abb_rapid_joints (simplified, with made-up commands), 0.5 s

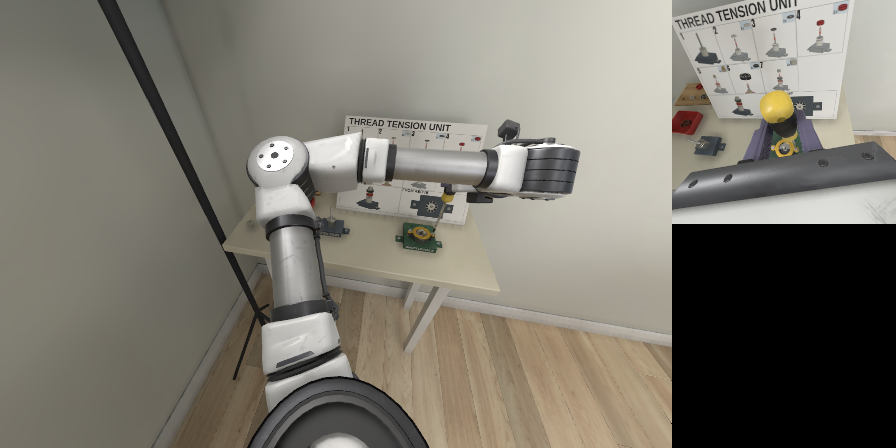R joints -21 111 77 118 120 100 -96, 717 -266 212, 82 3 -57, 4 -100 0, 33. Torso joints 538. Base. Head 1 42. Camera 254 2 496, 74 2 -67, 2 -100 0
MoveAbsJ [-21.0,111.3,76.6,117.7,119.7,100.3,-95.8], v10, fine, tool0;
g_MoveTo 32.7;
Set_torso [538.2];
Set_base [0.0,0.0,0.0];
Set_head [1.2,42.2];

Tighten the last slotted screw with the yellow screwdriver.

MoveAbsJ [-21.0,111.0,77.0,118.1,120.0,100.3,-96.2], v10, fine, tool0;
g_MoveTo 0.3;
Set_base [0.1,0.1,0.0];
